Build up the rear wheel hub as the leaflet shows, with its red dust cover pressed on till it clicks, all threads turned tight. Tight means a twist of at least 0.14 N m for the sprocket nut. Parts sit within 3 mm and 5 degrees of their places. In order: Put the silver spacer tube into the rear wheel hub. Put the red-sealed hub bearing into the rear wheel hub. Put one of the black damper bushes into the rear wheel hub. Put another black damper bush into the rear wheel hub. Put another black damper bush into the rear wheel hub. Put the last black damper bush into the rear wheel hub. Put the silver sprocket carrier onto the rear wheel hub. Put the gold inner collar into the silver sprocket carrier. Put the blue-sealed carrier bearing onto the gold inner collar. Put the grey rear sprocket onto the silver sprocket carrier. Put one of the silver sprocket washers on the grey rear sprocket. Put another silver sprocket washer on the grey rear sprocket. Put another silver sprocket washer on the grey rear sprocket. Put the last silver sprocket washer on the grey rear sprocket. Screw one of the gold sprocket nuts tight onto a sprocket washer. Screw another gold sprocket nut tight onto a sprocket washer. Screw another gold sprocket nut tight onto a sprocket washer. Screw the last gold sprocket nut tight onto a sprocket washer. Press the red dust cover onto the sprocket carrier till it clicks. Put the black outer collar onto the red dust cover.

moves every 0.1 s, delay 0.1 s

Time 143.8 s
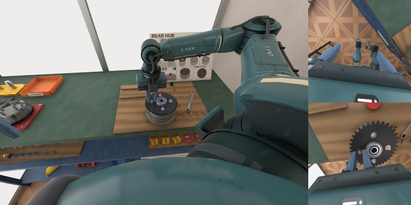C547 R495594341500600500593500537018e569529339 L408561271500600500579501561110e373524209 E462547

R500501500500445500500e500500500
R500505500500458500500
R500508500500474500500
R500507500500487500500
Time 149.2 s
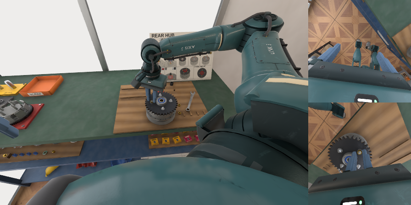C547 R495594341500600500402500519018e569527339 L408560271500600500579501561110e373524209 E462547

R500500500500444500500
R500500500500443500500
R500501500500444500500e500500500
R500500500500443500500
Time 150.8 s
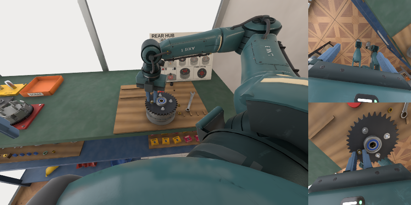C546 R495594341500600500600500497018e570530340 L408561271500600500579501561110e373524209 E462547

R500501500500443500500e500499500
R500500500500443500500
R500500500500445500500
R500505500500459500500
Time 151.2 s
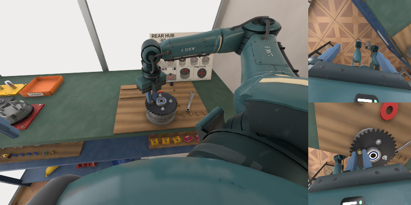C546 R495594341500600500570500571018e570530340 L408561271500600500579501561110e373524209 E462547

R500510500500473500500
R500508500500487500500
hold
hold
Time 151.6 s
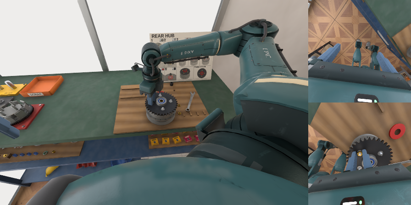C547 R495597341500600500542500591018e569532340 L408561271500600500579501561110e373524209 E462547

R500500500500500500482
hold
hold
hold
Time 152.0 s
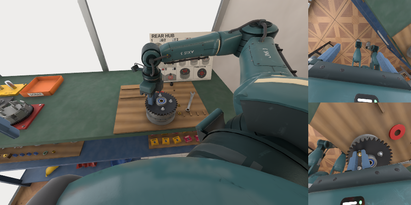C547 R495597341500600500542500591012e569532340 L408561271500600500579501561110e373524209 E462547

R500500500500504500500
R500500500500523500500e498497500
R500500500500543500500
R500500500500553500500
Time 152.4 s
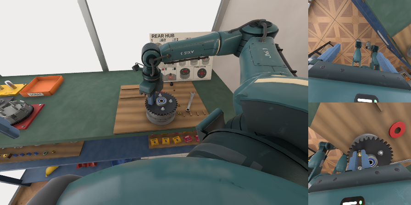C547 R495597341500600500561500579012e569531340 L408561271500600500579501561110e373524209 E462547

R500500500500555500500
R500500500500556500500e498498500
R500500500500555500500
R500500500500555500500
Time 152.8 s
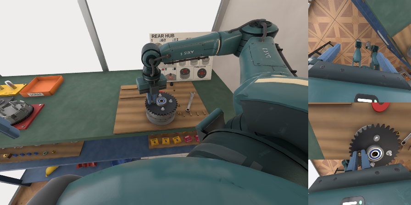C546 R495597341500600500599500512012e569531340 L408561271500600500579501561110e373524209 E462547

R500500500500556500500e499499500
R500500500500555500500
R500500500500555500500
R500500500500555500500e500498500
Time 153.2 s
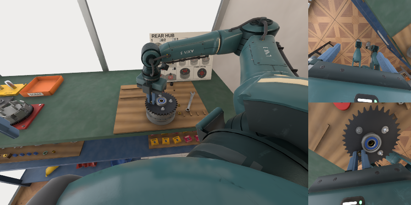C546 R495597341500600500577500437012e569531340 L408561271500600500579501561110e373524209 E462547

R500500500500556500500
R500500500500556500500
R500500500500555500500e499499500
R500500500500555500500
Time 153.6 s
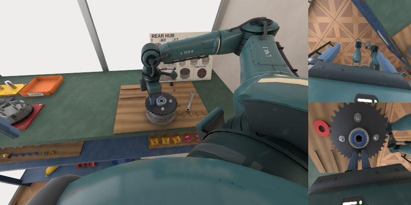C547 R495597341500600500508500400012e569530340 L408561271500600500579501561110e373524209 E462547

R500500500500555500500
R500500500500556500500e499499500
R500500500500556500500
R500500500500555500500
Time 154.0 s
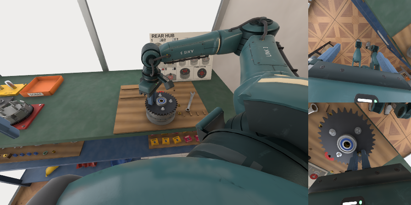C546 R495597341500600500433500425012e569530340 L408561271500600500579501561110e373524209 E462547

R500500500500555500500e499498500
R500500500500556500500
R500500500500556500500
R500500500500555500500e499499500
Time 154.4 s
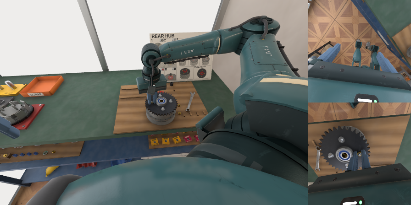C546 R495598341500600500400500496012e569530340 L408561271500600500579501561110e373524209 E462547

R500500500500555500500
R500500500500556500500
R500500500500553500500e499499500
R500500500500543500500
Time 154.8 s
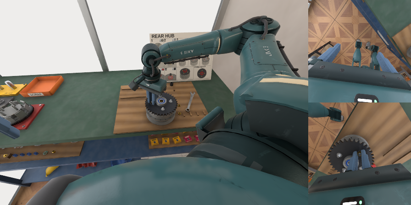C547 R495598341500600500427500569012e569530340 L408561271500600500579501561110e373524209 E462547

R500500500500531500500
R500499500500517500500
hold
hold
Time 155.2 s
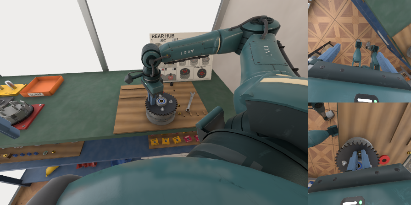C547 R495598341500600500456500590013e569529340 L408561271500600499579501561110e373524208 E462547

R501500499500502500500
hold
R501500499500505500500
R501500499500510500500
R501500499500511500500
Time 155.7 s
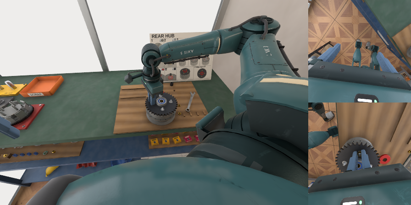C547 R495598342500600501460499592013e569530340 L408561271500600500579501561110e373524208 E462547

hold
hold
hold
R500500499499502500510
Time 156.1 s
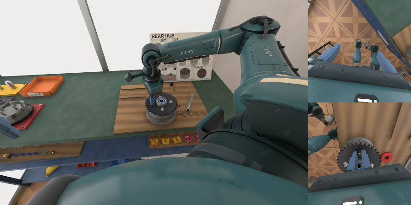C547 R495598342500600501466499594013e569530340 L408561271500600500579501561110e373524208 E462547

R500500499499502500505
hold
hold
hold
hold
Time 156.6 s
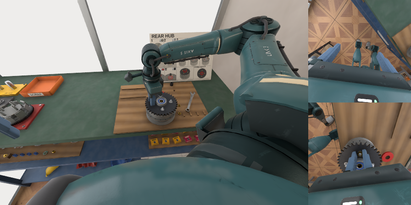C547 R495598341500600500468500595018e569530340 L408561271500600500579501561110e373524209 E462547

R501492500500498500500
R502484501500493500505
R510481505500477500500e510494494
R520482508500460500500
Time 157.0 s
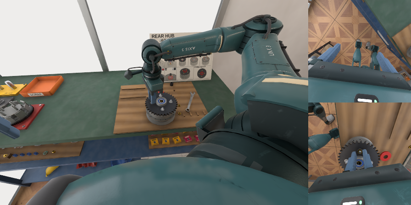C546 R497592342500600500454500589023e571528338 L408561271500600500579501561110e373524209 E462547

R526485510500450500500
R528488511501447500500
R529491512501447500500
R530494513500447499500
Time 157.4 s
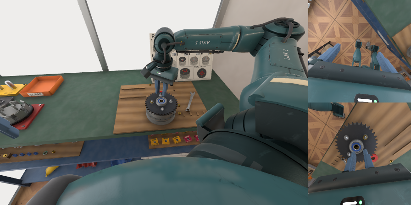C547 R509587347499600500406499534023e583531333 L408561271500600500579501561110e373524209 E462547

R530498513500447499500
R530502512500447500500
R529506512500447500500
R528511512500447500500
